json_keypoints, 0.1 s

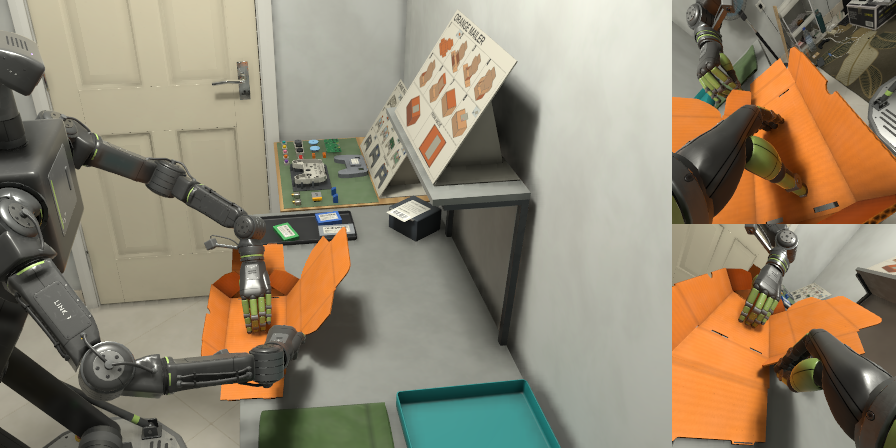R 527 -189 811, 12 37 -92, 27 88 39, 0, tips 13 45 123, 21 49 125, 5 49 125, -13 51 122, -28 86 110. L 467 19 774, 1 -3 -100, 4 100 -3, 96, tips 16 14 123, 21 -103 125, 4 -102 124, -12 -105 122, -28 -103 103. Base. Camera 476 -1337 1850, 13 85 -52, 99 -16 -1
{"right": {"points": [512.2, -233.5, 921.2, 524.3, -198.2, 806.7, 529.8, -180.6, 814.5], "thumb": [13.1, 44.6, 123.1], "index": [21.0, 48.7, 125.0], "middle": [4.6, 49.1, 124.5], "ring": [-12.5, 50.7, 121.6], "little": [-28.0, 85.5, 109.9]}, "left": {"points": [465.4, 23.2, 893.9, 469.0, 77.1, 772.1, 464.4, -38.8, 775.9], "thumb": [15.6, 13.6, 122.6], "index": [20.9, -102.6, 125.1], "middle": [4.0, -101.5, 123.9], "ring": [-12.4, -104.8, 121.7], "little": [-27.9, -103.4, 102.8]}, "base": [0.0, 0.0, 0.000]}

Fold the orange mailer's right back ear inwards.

{"right": {"points": [489.4, -214.3, 923.2, 504.4, -177.4, 809.6, 510.8, -160.3, 817.8], "thumb": [19.0, 72.8, 107.8], "index": [19.3, 32.2, 116.8], "middle": [5.0, 41.3, 120.5], "ring": [-12.5, 51.1, 121.6], "little": [-27.9, 85.3, 110.1]}, "left": {"points": [463.8, 23.3, 877.7, 465.6, 75.7, 757.5, 461.1, -29.7, 757.9], "thumb": [14.7, 8.8, 123.5], "index": [20.8, -102.8, 125.3], "middle": [3.6, -103.8, 125.7], "ring": [-12.4, -104.7, 121.7], "little": [-28.0, -103.4, 102.8]}, "base": [0.0, 0.1, 0.000]}
